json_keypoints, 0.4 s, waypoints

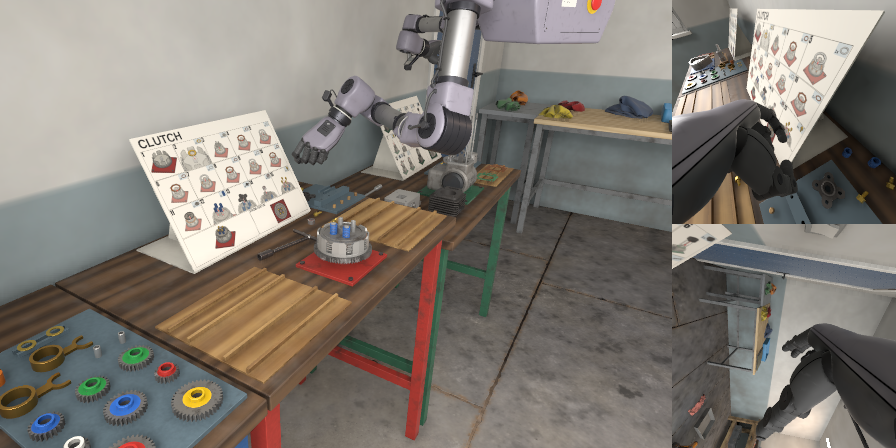R 642 -365 338, -59 -67 -45, 68 -71 16, 96, tips 15 -12 123, 26 105 124, 5 106 125, -16 106 122, -40 102 103. L 318 452 136, 40 4 -92, 32 -94 10, 14, tips 15 -26 109, 23 -67 110, 5 -44 74, -11 -40 66, -27 -38 59. Base. Camera -762 1030 492, 78 -48 -40, -52 -85 2
{"right": {"points": [713.0, -284.0, 391.8, 602.5, -323.3, 328.6, 681.8, -405.8, 347.6], "thumb": [15.0, -12.1, 123.1], "index": [25.9, 105.4, 124.4], "middle": [5.0, 106.3, 125.3], "ring": [-16.1, 106.2, 121.7], "little": [-39.7, 102.0, 103.2]}, "left": {"points": [270.6, 447.3, 246.0, 323.7, 435.7, 137.7, 313.0, 467.8, 134.3], "thumb": [15.3, -26.3, 108.5], "index": [22.7, -66.6, 109.9], "middle": [5.0, -43.9, 73.8], "ring": [-11.3, -39.9, 66.0], "little": [-27.1, -37.8, 59.1]}, "base": [0.0, 0.0, 0.000]}

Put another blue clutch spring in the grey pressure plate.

{"right": {"points": [713.5, -284.1, 392.0, 602.9, -323.5, 328.8, 682.3, -406.0, 347.9], "thumb": [15.0, -12.0, 123.1]}, "left": {"points": [305.9, 406.5, 202.3, 383.6, 397.8, 109.7, 368.6, 427.1, 100.6], "thumb": [15.4, -26.6, 108.9], "index": [22.4, -66.0, 109.4], "middle": [5.0, -43.9, 73.6], "ring": [-11.4, -40.1, 65.8], "little": [-27.0, -37.5, 58.4]}, "base": [0.0, 0.1, 0.000]}
